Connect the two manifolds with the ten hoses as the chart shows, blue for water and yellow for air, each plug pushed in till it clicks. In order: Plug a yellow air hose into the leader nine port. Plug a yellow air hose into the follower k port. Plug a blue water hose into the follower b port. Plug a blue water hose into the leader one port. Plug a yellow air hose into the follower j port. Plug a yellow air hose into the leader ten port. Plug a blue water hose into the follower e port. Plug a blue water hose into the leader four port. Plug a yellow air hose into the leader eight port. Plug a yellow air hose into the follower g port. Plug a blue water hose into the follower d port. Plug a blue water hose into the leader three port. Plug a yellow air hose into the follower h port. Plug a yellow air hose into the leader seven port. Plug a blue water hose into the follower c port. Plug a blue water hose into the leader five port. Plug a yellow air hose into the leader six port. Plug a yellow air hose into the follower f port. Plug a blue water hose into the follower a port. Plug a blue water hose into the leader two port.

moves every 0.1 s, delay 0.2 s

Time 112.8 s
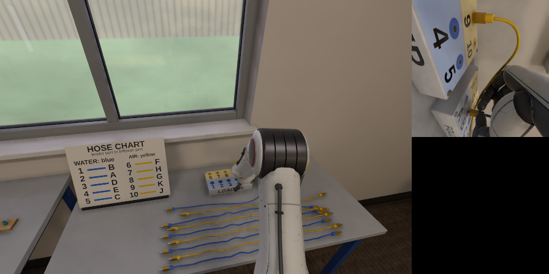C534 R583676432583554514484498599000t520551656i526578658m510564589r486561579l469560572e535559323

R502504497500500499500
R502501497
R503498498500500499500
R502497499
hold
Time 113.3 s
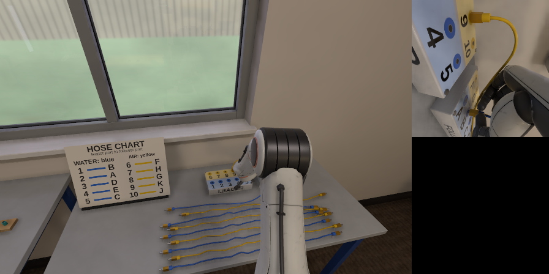C534 R583675432581557513484499599000t521551656i526578658m510564589r486561579l469560572e535558321

hold
hold
hold
R501498499
R502498499
hold
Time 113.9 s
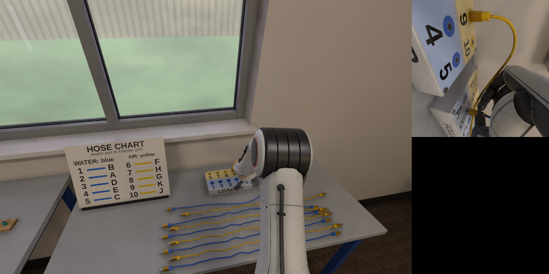C534 R583675431581557513484500599000t522551656i526578658m510564589r486561579l469560572e535558321

hold
hold
Rt504522488i504480488m500500501r500500501l501499501
Rt503513493i502491493m500500503r500497504l501498505
Rt502501498i500503498m499500510r500499507l501497509
Rt502497499i499508499m499498515r500498508l501498507
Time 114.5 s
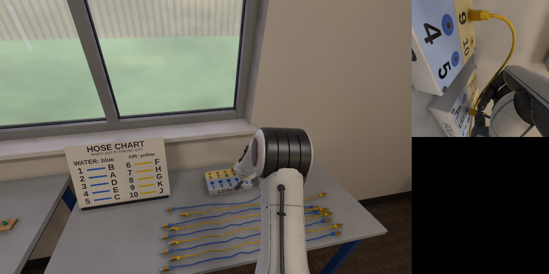C534 R584675431581557513484499599000t523551656i526578658m510564590r486561580l469559573e535558321

Rt502496499i499508500r500499505l500499504
Rm500499505r500500503l500500502
Rt500499500i500501500m500500502r500500503l500500502
Ri500499500m500500501r500500503l501500502
R501497499r500500503l501500502
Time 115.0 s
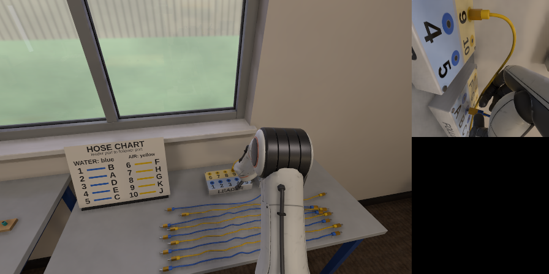C534 R584675431581557513484500599005t525548654i525586657m509562605r486558589l469556581e535558321

R502492499502501500500r500499502
R503489499r500499502l500499502
R503488500502502500500l500499501
R503491499
R501495499
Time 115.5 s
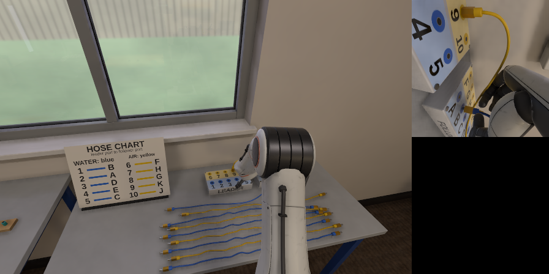C534 R585672431582556513486498599005t525548655i525586657m509561606r486557594l470555585e535557320

R500498499
hold
hold
hold
Rt500503500i500497500
Rt499505500i500495500
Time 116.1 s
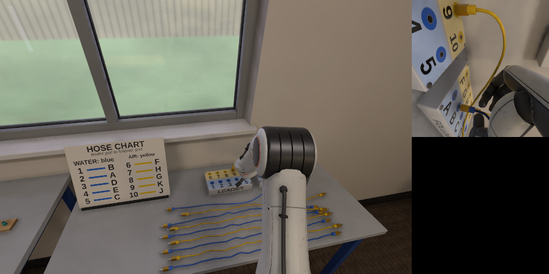C534 R585670431582556513487497599005t525548655i525586657m509561606r486557594l470555585e535556319

R500499499501500500500i500495500
Rt500504500i501495500
Rt501503500i501495500
Rt500503500i500495500
Rt500504500i500495500
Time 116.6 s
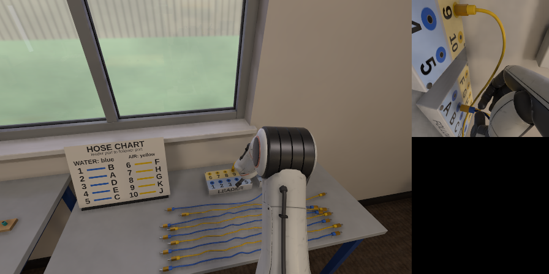C534 R585670431582556513487496599000t524553655i526580657m509561606r486557594l470555585e535556319

Rt500504499i500494499
Rt500505499
Rt501504497i501495497
Rt502513493i503487492m500500496r500500497l501501497
Rt503520488i504480487m500499495r500500496l501501496
R500500499t503522488i504479487m500500495r500500496
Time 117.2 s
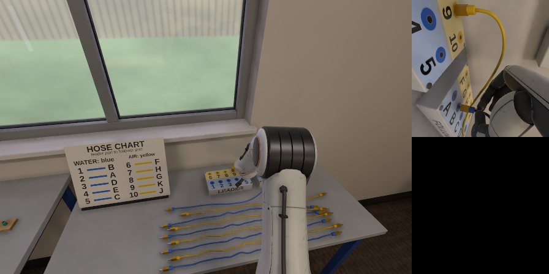C534 R585670431582556513487496599000t524555656i526576658m509561605r486557594l470555585e535556319

R500502499m500500495r500500496l501501496
R500504499m500500495r500500496
R500507498m500500496r500500496l501501497
R500509498m500500496r500501496l500501497
R499511497m500500496r500501496l500501497
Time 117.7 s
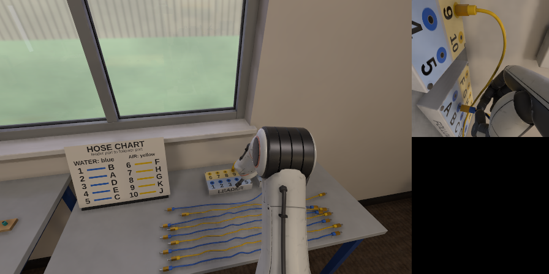C534 R585670432582556513487496599000t524556655i527574657m509561597r486557587l470557579e535557319

R499513496m500500496r499501496l500501497
R500514497m500501497r499501497l500501497
R502515498m500502498r499501497
R503515497m500502498r500502498l500501498
R503516495
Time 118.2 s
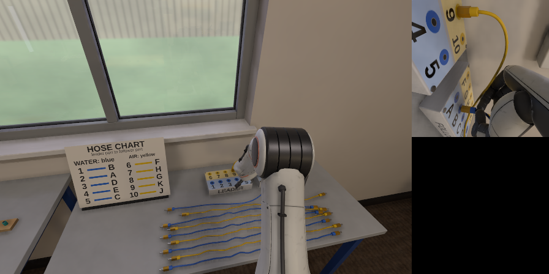C534 R585671432582556514487495599000t524557655i527574657m509562591r486558582l470559574e535557321

R502516494m500501499r500502499
R500513495
R499514496
R499513497
R500509498
